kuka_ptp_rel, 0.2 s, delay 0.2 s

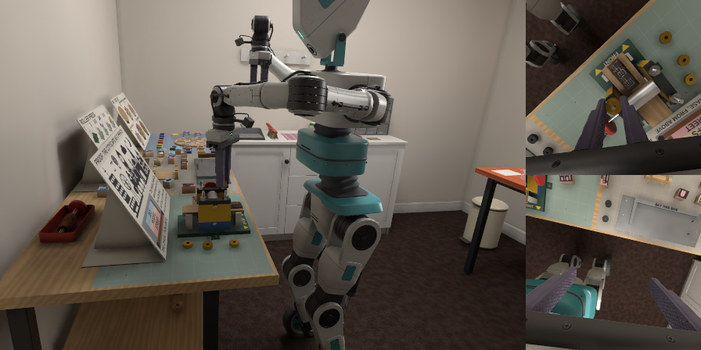R joints 138 56 -90 125 -44 106 -105, 261 -216 1196, 0 0 -100, 0 -100 0, 128. L joints 99 31 -100 99 97 -83 -150, 457 115 968, 0 0 -100, 60 80 0, 25. Torso joints 395. Base. Camera 655 1122 1327, -29 -91 -31, -96 29 5

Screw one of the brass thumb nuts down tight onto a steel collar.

R: PTP_REL {A1 0.00, A2 -0.05, A3 0.00, A4 -0.01, A5 0.01, A6 -0.01, A7 0.03}
L: PTP_REL {A1 0.03, A2 -0.16, A3 -0.06, A4 -0.08, A5 0.04, A6 -0.15, A7 0.12}
L: GRIP(42.0)
